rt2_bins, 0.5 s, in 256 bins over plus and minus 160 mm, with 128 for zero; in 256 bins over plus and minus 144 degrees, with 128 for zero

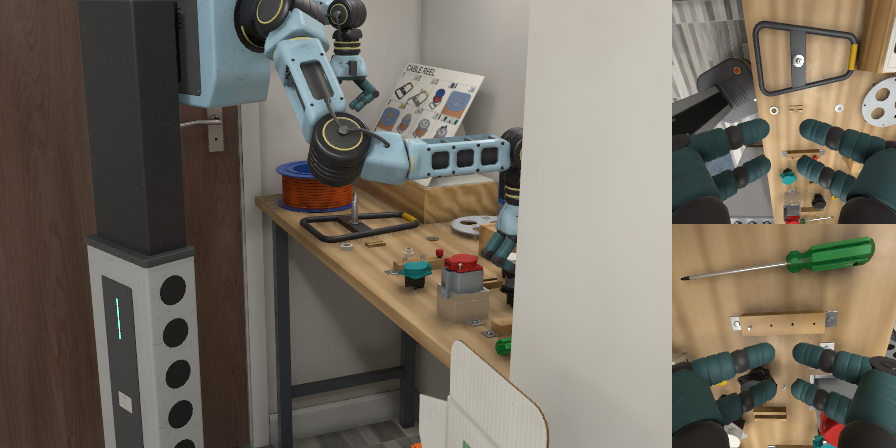R 262 -604 92, 4 -2 -100, -89 45 -5, 12, tips 19 -14 109, 19 14 109, -19 14 109, -19 -14 109. L 440 -15 290, 0 1 -100, 89 -46 0, 22, tips 19 19 109, 19 -19 109, -19 -19 109, -19 19 109. Base. Camera -914 -1341 575, 68 68 -28, 71 -71 -1

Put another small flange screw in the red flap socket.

0 146 104 92 129 129 130 226 128 128 128 128 128 128 128 128 128 128 128 128 128 128 128 128 128 128 204 128 128 128 128 128 128 128 128 128 128 128 128 128 128 128
